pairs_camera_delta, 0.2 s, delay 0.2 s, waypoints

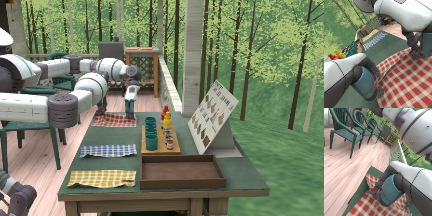R -357 17 1777, -2 95 32, -3 -32 95, 0, tips 22 41 152, 30 58 153, 6 55 152. L -188 38 1789, -2 95 31, -3 -31 95, 38, tips 21 -28 153, 30 -87 154, 6 -87 154. Base. Camera 633, 1 -95 -31

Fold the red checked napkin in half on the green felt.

R: position x=+0 y=+0 z=+0 rotation rx=-0.2 ry=+0.4 rz=+0.1 thumb thumb_x=+3 thumb_y=+24 thumb_z=-8 index index_x=-1 index_y=-16 index_z=-8 middle middle_x=+1 middle_y=-4 middle_z=-2 | L: position x=-3 y=+7 z=+3 rotation rx=+0.7 ry=+0.1 rz=-0.4 grip=+1 thumb thumb_x=+0 thumb_y=+1 thumb_z=+0 index index_x=+0 index_y=+0 index_z=+0 middle middle_x=+0 middle_y=+0 middle_z=+0
